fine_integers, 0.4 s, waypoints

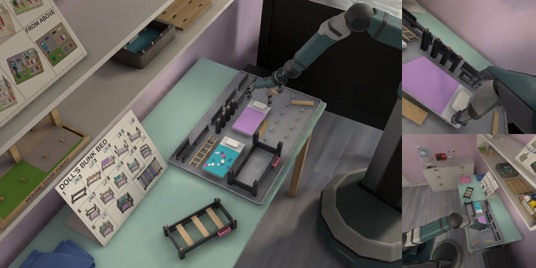R 312 -592 69, 11 3 -99, 22 -97 0, 81, tips 15 -1 125, 21 95 125, 4 95 125. Base. Camera 1544 243 1508, -47 -46 -75, -69 72 -1
31232,-59189,6938,-31031,-3529,-1697,8149,1517,-124,12459,2103,9526,12542,409,9522,12537,0,0,0

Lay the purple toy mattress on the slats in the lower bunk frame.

31224,-59230,4435,-31022,-3525,-1696,8153,1534,-169,12480,2098,9546,12562,408,9518,12537,-1,0,-4
